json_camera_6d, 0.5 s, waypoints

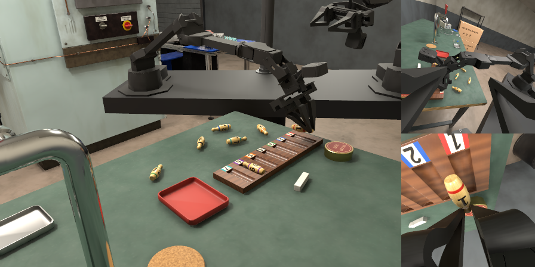R 280 -16 821, 46 88 -7, 75 -35 57, 10. L 330 -290 878, -87 45 -21, -42 -44 79, 66. Camera 399, -5 -91 -41
{"right": {"position": [0.280, -0.016, 0.821], "rotation": [-0.482, 0.312, 0.819, 0.745, -0.346, 0.570], "gripper": 0.010}, "left": {"position": [0.330, -0.290, 0.878], "rotation": [-0.262, -0.774, -0.576, -0.423, -0.445, 0.789], "gripper": 0.066}}

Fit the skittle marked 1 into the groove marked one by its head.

{"right": {"position": [0.284, -0.004, 0.834], "rotation": [-0.429, 0.372, 0.823, 0.769, -0.326, 0.549], "gripper": 0.007}, "left": {"position": [0.330, -0.290, 0.878], "rotation": [-0.260, -0.775, -0.576, -0.424, -0.445, 0.789], "gripper": 0.066}}
